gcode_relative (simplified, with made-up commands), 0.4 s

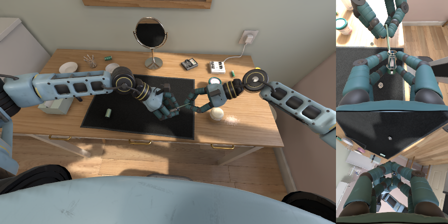R 413 -50 174, -10 82 -56, -88 -34 -34, 0, tips 19 -7 131, 19 6 130, -19 8 131, -19 -8 131. L 392 14 151, 0 -70 -71, -100 -1 0, 14, tips 19 15 130, 19 -15 130, -19 -17 130, -19 16 130. Base. Head 6 60. Camera 119 6 618, 49 5 -87, 10 -100 0

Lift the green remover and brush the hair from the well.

T1 G91 G1 X6.4 Y16.5 Z16.3 A-9.9 B-31.0 C35.3 S0.0
T2 G91 G1 X0.4 Y0.1 Z-0.2 A0.0 B0.0 C0.0 S0.1
